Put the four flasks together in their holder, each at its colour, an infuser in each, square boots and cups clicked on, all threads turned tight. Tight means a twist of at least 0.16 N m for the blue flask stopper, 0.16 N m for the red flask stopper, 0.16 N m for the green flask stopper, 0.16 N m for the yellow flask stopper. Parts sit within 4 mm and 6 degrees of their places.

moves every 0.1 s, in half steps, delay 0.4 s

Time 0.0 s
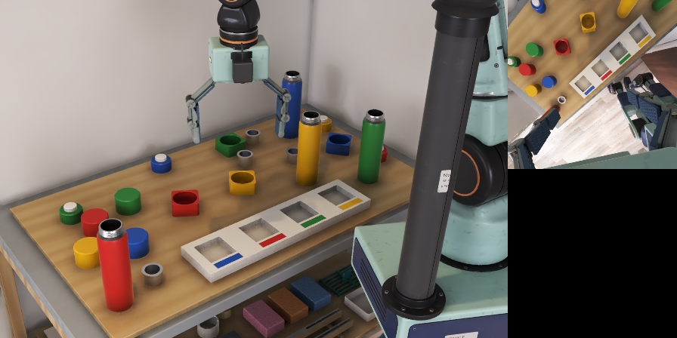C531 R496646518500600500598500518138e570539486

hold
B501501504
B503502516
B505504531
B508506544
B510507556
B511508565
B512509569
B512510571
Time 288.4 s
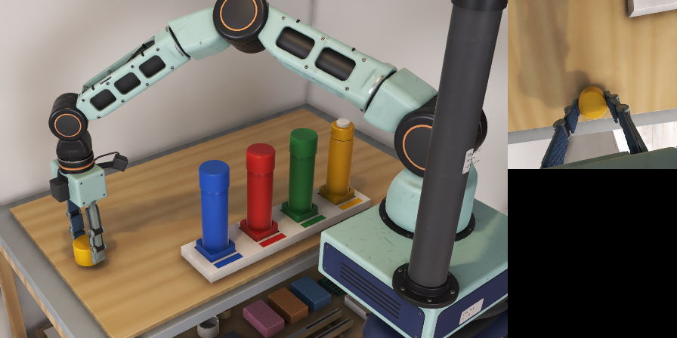C531 R423704514500600500569499428054e500589517

R594444561503500495500e575436522
R596448562503498495500
R598448559503498495500
R600448555504498493500
R601448554504498493500e578450498
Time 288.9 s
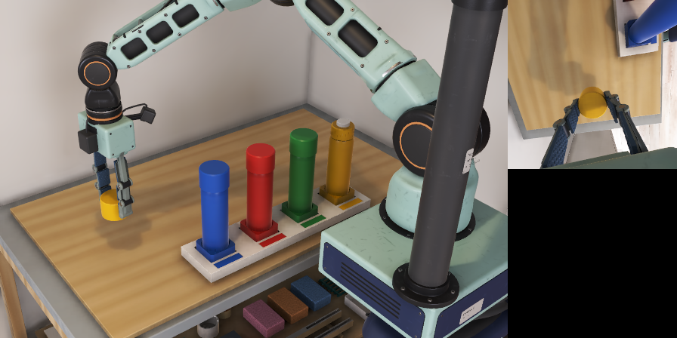C531 R439682524501600502570501428054e516570524

R600446551502498492500e580452495
R601446549501498494500e576452483
R602446547503498495500e576452471
R604448544504498493500e571456463
R605452542504498493500e567458459
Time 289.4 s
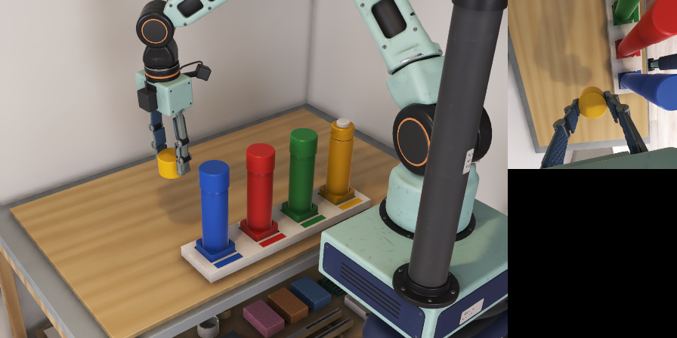C531 R465668540504600506571501430054e538553525

R608456542504500493500e564460452
R610460538504500493500e556464445
R612468535504498493500e549468441
R617478531503498495500e542470439
R622488526503500495500e533474438
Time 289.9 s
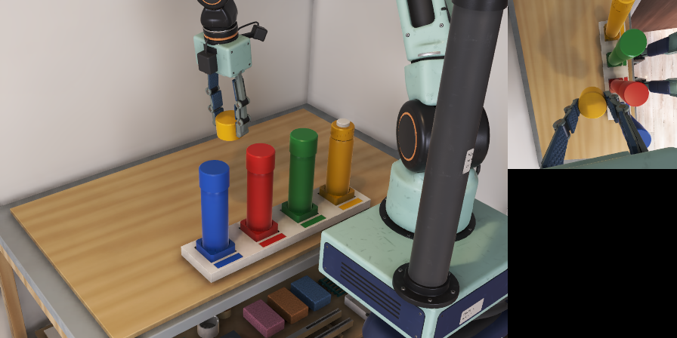C531 R494653553508599509573500431054e559540516

R620498521503500495500e523480442
R618508517503498495500e516486449
R598518515
R569526509
R539522505501500498500
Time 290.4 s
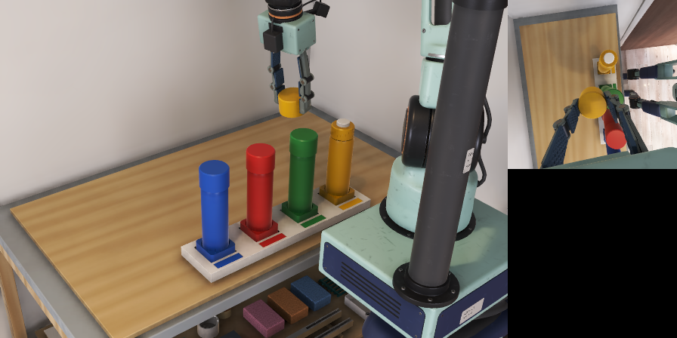C531 R525645562511599513573501432054e572531500

hold
hold
hold
R500500500
R500512500
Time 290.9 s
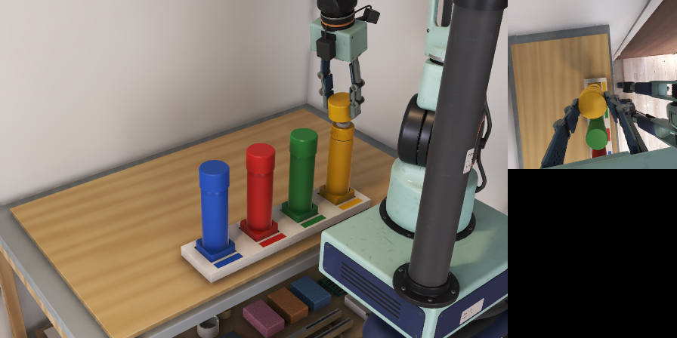C531 R548650565513598514574500433054e576529493

R499532502
R500536504
R502520504
R505508503495502504500
R506508506486502512500
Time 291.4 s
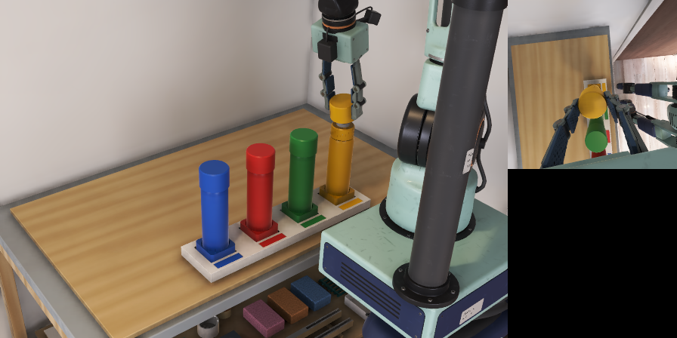C531 R549651565513598515574500433054e576529494

R505512508480500518500
R504518505481500519500e546522539
R502520501487500513500
R500520500
R498516499
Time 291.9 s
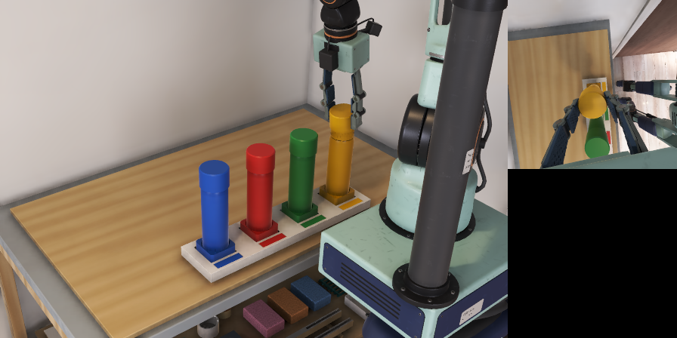C531 R549657566509599510573500432054e579532501

R498512499
R500508500
hold
hold
R500514500
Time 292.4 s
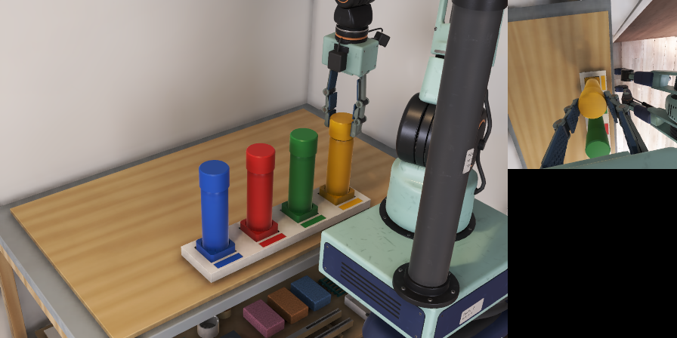C531 R550662567499600499574500432054e587536509

R500518500
R500514500
R500508500
hold
hold
R501516498
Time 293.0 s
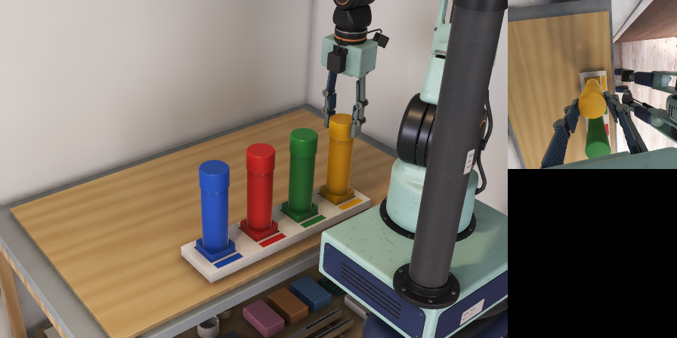C531 R550662567500600500574500432054e586536509

R501522498
R501516498
R501510498
R500506500
hold
hold
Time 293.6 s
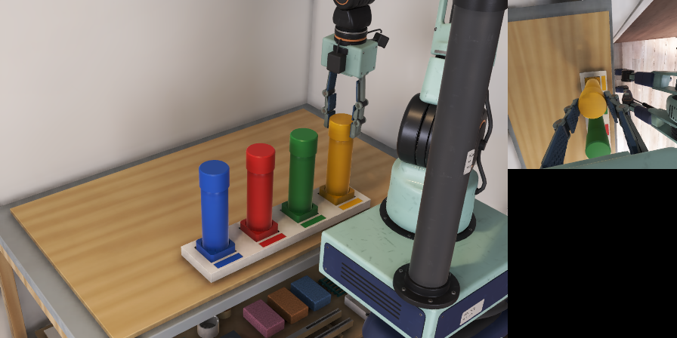C531 R550662567500600500574500432054e586536509

R500494500500496500500
R500484500500492500500
R500484500
R500492500
hold
hold
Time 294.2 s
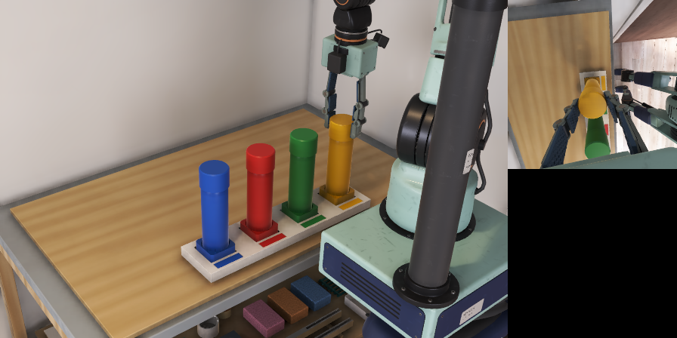C531 R550662567500600500574500433054e586536508

R500500500
R500510500
R500518500
R500514500
hold
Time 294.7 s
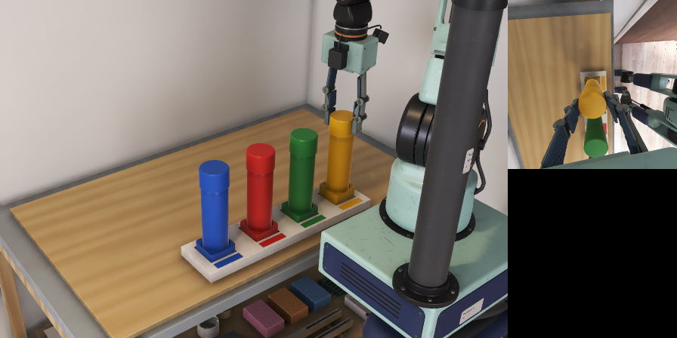C531 R550660567500600500576500435054e586535507

hold
R500504500500500500518
hold
hold
hold
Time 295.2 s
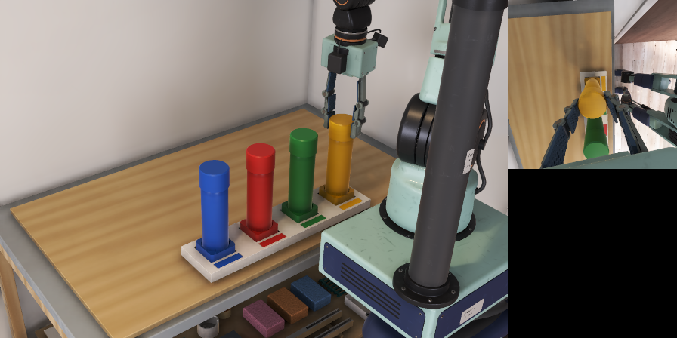C531 R550662567500600500576500435054e586536509

hold
hold
R502488501
R502468501e502490480
R500448500e501486468
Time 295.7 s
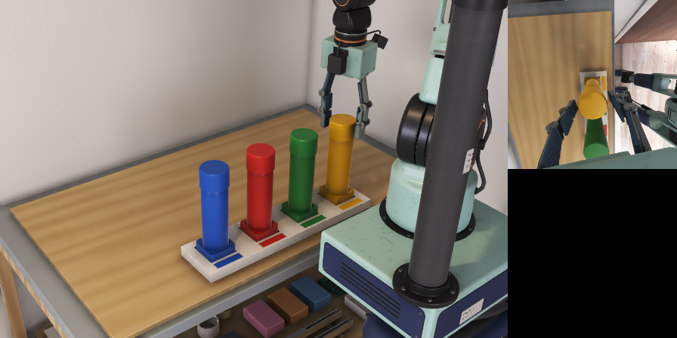C531 R550663567500600500576500435073e586536509

R500436500
R500428500
R498428499
R500434500
R500442500
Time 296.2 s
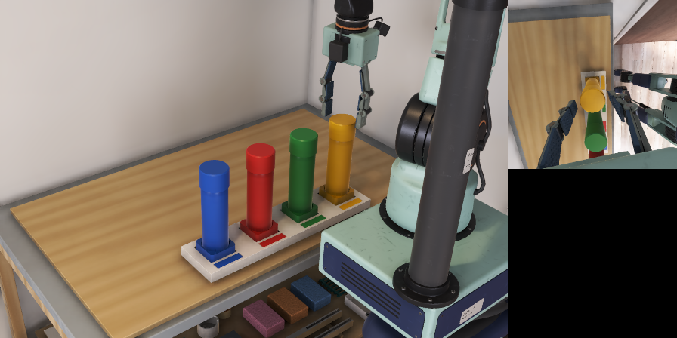C531 R550654567499600500576500435073e586534505

R500460500
hold
hold
hold
R500500500
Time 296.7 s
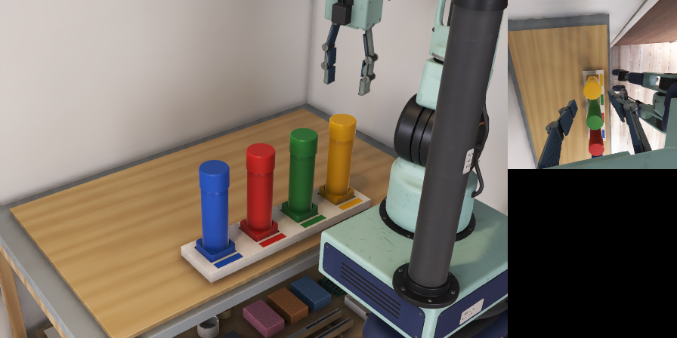C531 R550636567499600500576501435073e581530493

hold
hold
hold
hold
hold
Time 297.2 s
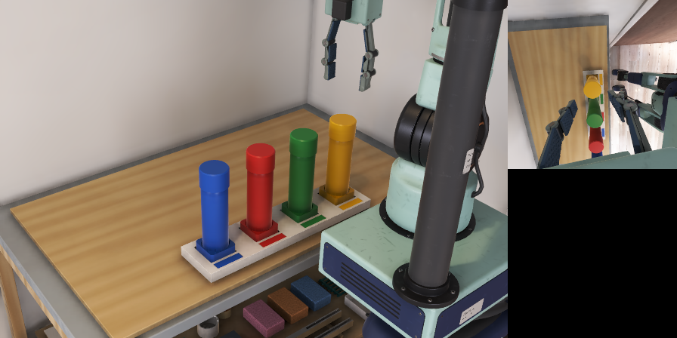C531 R550635567500600500576500435073e580529492

hold
hold
hold
hold
hold
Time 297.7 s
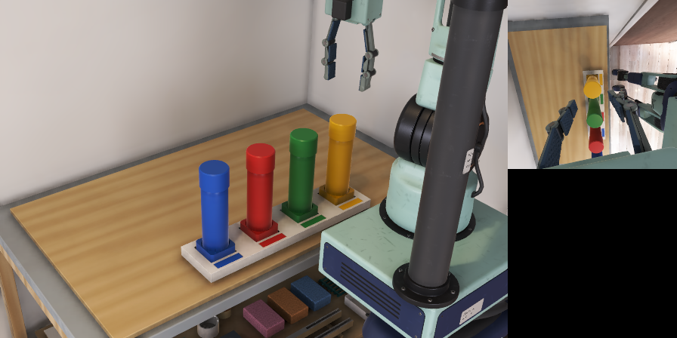C531 R550635567500600500576500435073e580529492

done
